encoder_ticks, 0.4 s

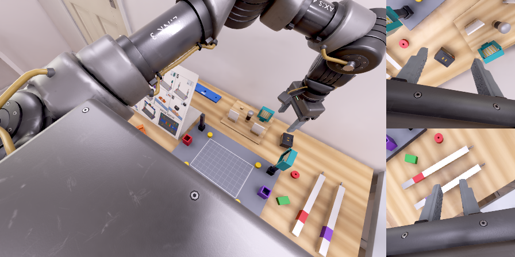R joints 100 75 -103 122 -59 10 -108, 438 -355 183, 19 44 -88, 92 -38 0, 28. L joints 106 -9 -115 74 -68 23 125, 540 -33 181, -1 0 -100, 76 65 -1, 70. Torso joints 713. Base. Camera 105 40 633, 41 30 -86, 59 -81 0
3186,2907,873,3440,1382,2161,816,28,3256,1943,745,2889,1275,2311,3466,70,713,0,0,2048

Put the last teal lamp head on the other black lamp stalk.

3186,2906,873,3440,1382,2161,816,28,3169,1932,690,2627,1248,2337,3572,70,713,0,0,2048
